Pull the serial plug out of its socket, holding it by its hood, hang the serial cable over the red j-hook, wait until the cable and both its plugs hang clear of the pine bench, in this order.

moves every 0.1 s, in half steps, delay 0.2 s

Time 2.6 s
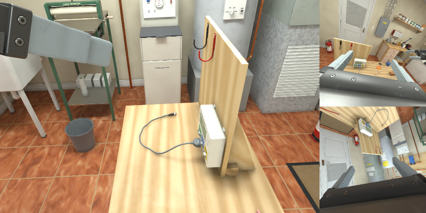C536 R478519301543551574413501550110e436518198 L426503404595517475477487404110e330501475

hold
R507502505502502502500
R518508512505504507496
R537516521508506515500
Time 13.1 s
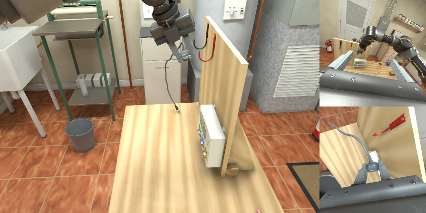C536 R522568405541590514590462479031e472501339 L426503404595517475477487404110e331501475

R558500508514528502500
R546502508510520501500
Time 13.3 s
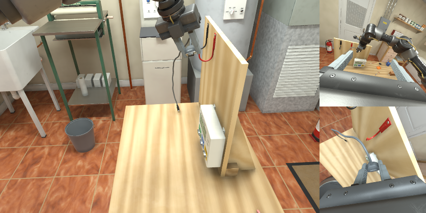C536 R527566406542590514587465465031e470504343 L426503404595517475477487404110e331501475

R527502504506510499500
hold
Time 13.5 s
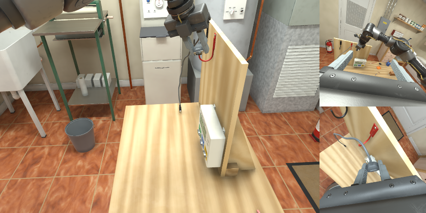C536 R532567407542590515584468456031e468508347 L426503404595517475477487404110e331501475

hold
R500498498
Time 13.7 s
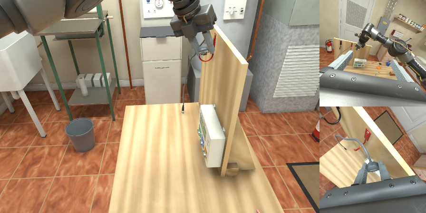C536 R535567407542589515583468453031e467509349 L426503404595517475477487404110e331501475

hold
R500498500500502500500
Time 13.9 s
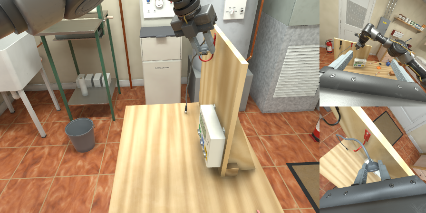C536 R535567407543589515583468453031e467509349 L426503404595517475477487404110e331501475

hold
hold
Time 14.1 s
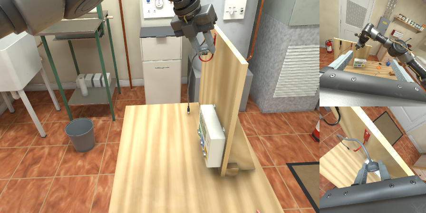C536 R535567407543589515583468453031e467509349 L426503404595517475477487404110e331501475

hold
hold
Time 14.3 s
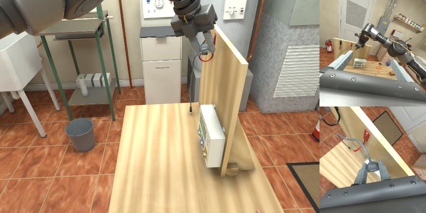C536 R535567407543589515582468453031e467509349 L426503404595517475477487404110e331501475

hold
R500500500
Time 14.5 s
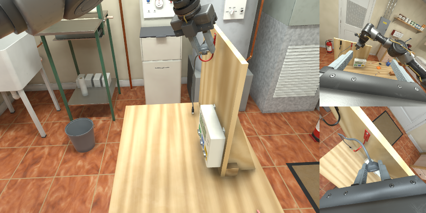C536 R535567407543589514582468453031e467509349 L426503404595517475477487404110e331501475

hold
hold
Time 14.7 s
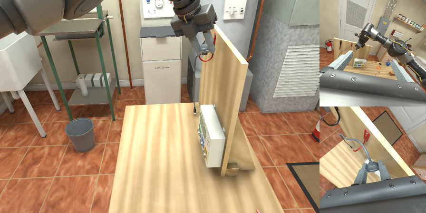C536 R535567407543589514582468453031e467509349 L426503404595517475477487404110e331501475

hold
hold
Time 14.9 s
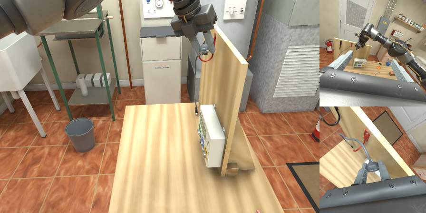C536 R535567407543589514582468453031e467509349 L426503404595517475477487404110e331501475

hold
hold
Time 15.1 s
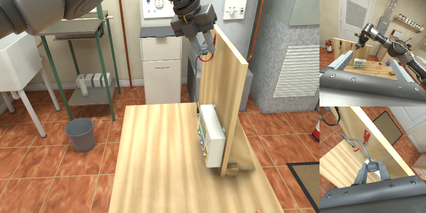C536 R535567407543589514582468453031e467509349 L426503404595517475477487404110e331501475

hold
hold
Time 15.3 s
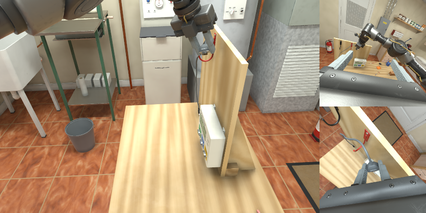C536 R535567407543589514582468453031e467509349 L426503404595517475477487404110e331501475

hold
R500502500
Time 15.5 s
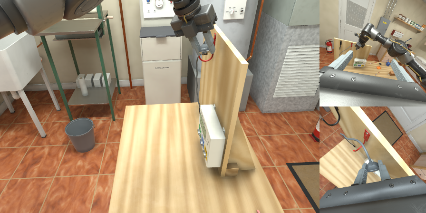C536 R535567407543589514582468453031e467509349 L426503404595517475477487404110e331501475

R498512500
R498526500
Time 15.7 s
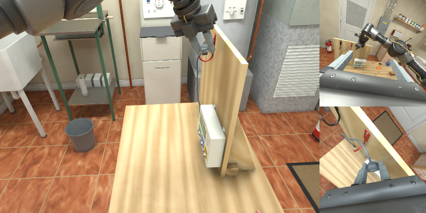C536 R535567407543589514582468453031e467509349 L426503404595517475477487404110e331501475

R498544500
R498558498
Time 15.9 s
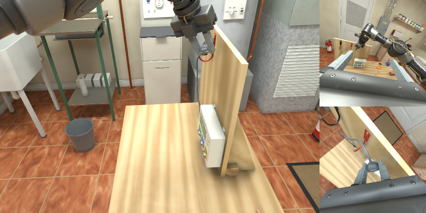C536 R534568407543589514582468453031e468510349 L426503404595517475477487404110e331501475

R496570501
R496574503500498498500
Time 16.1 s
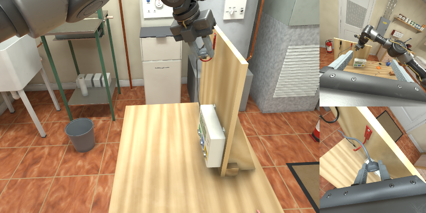C536 R534573407543589514582468453031e470512347 L426503404595517475477487404110e331501475

R493578509499496496500
R490578516499492492500
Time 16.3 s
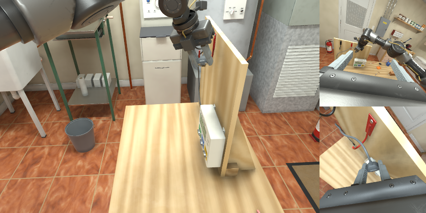C536 R534580407543589514582468453031e472516346 L426503404595517475477487404110e331501475

R486582526498488488500e503540506
R484582532498484486500
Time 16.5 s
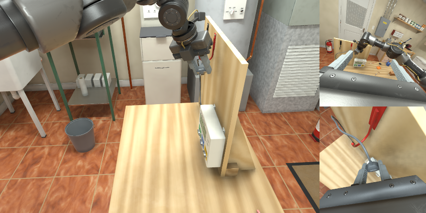C536 R533587408544589515582466454031e473520345 L426503404595517475477487404110e331501475

R483584535496482484500
R485586534496482484500
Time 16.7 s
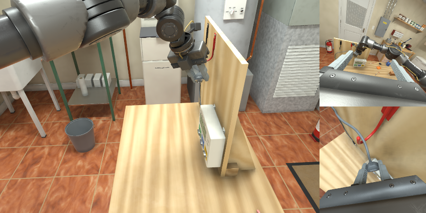C536 R532595411547587516583463458031e473524347 L426503404595517475477487404110e331502475

R488586532496484486500
R495586525496486488500
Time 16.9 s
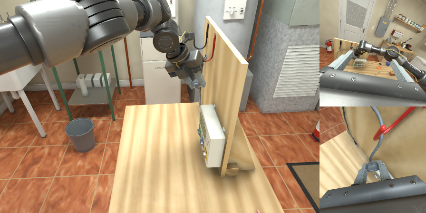C536 R531603414551584518583458463031e472529349 L426503404595517475477487404110e331501475

R499586518499488490500
R502586512499490490500
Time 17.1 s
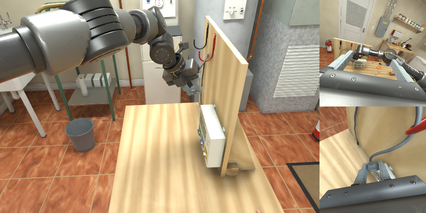C536 R530611417553582519583454468031e470536351 L426503404595517475477487404110e331501475

R505580507499492492500
R505572505497494494500
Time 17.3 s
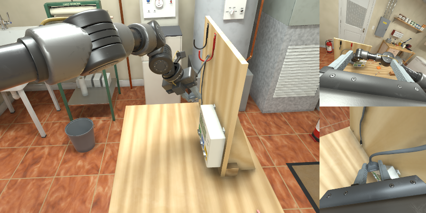C536 R530619419555581521582451471031e468542352 L426503404595517475477487404110e331501475

R506556503499496496500
R503540504
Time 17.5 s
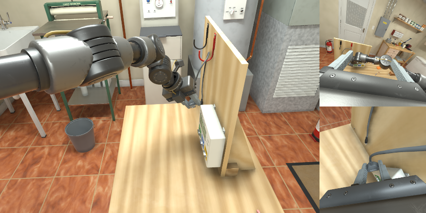C536 R530627419556580522582449473031e465549354 L426503404595517475477487404110e331501475

R502520502500498498500
hold
